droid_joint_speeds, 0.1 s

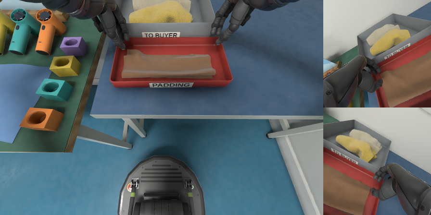R joints 129 53 -84 113 -101 76 -114, 579 -166 865, 0 21 -98, 100 1 0, 26, tips 15 26 124, 24 68 125, 6 67 125, -10 40 66, -21 39 60. L joints 135 45 -91 115 78 -76 78, 565 113 857, 1 -18 -98, -100 -1 0, 19, tips 16 -31 123, 23 -65 125, 7 -65 125, -10 -40 65, -22 -39 59. Torso joints 67. Base. Head 0 45. Camera 256 0 1087, 39 0 -92, 0 -100 0

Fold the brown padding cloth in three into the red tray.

[0.14, -0.01, 0.11, -0.07, 0.18, 0.17, -0.08, 0.73, 0.000, 0.000, 0.000, 0.000, 0.000, 0.000, 0.000, 0.000, 0.000, 0.000, 0.000, 0.000, 0.000, 0.000, 0.000, 0.13, -0.15, 0.06, 0.32, 0.00, -0.29, 0.36, 0.97, 0.014, -0.122, -0.046, -0.013, 0.067, -0.023, -0.010, 0.067, -0.023, 0.010, -0.010, -0.022, 0.009, 0.003, -0.026, 0.000, 0.000, 0.000, 0.00, 0.00, 0.00]
